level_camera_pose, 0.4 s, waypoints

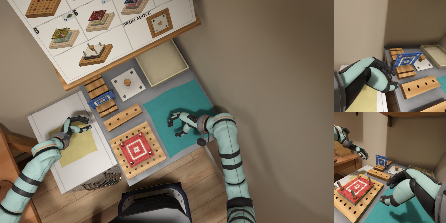R 35 1011 164, -53 77 -36, -56 0 83, 30, tips 13 18 105, 18 60 105, 4 61 105. L -293 1050 190, 74 64 21, 52 -34 -79, 16, tips 12 -25 104, 20 -54 106, 5 -54 105. Base. Camera 1147, 1 97 22, 100 -1 0
R509753291447577464444500583030t500500500i500500500m500500500 L427762297574564521552466421016t500500500i500500500m500500500 B500500500

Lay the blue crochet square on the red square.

L421763310569561538549499413016m500501500
